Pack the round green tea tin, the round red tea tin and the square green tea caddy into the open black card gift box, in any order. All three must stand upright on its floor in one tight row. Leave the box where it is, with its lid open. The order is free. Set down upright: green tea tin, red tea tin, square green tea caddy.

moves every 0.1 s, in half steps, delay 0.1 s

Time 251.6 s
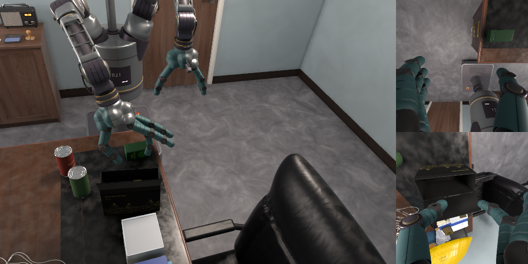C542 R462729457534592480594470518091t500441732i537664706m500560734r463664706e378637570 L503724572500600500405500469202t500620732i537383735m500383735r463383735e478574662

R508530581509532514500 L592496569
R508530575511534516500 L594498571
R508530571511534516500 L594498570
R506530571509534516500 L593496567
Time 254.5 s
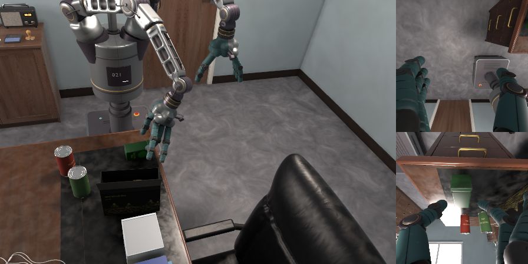C542 R465779534453586482535500406091t500441732i537664706m500560734r463664706e440640615 L553724609500600500405500469202t500620732i537383735m500383735r463383735e494573682

R496496497 L494496499
hold
hold
hold
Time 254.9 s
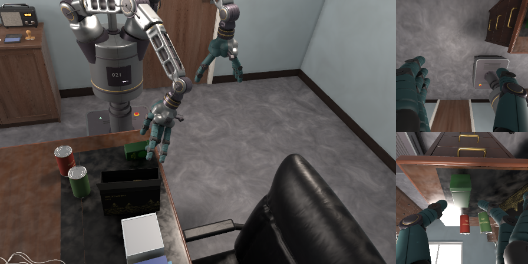C542 R465779533453586482535500406091t500441732i537664706m500560734r463664706e440640615 L553724609500600500405500469202t500620732i537383735m500383735r463383735e493573681

R492508500
R486522499
R478544498500498498500
R476558495
R476558495
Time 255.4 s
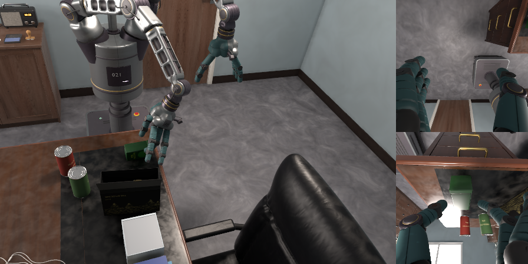C542 R463784533453587482536500407091t500441732i537664706m500560734r463664706e440642614 L553724609500600500405500469202t500620732i537383735m500383735r463383735e493573681

R482548498
R490532498
R492520500e508524502
R494508499e507516505
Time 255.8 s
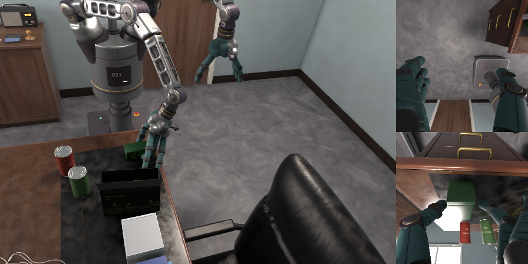C542 R459795532453587483536501407091t500441732i537664706m500560734r463664706e441649612 L553724609500600500405500469202t500620732i537383735m500383735r463383735e493573681

Re502510500
R500496502
hold
hold
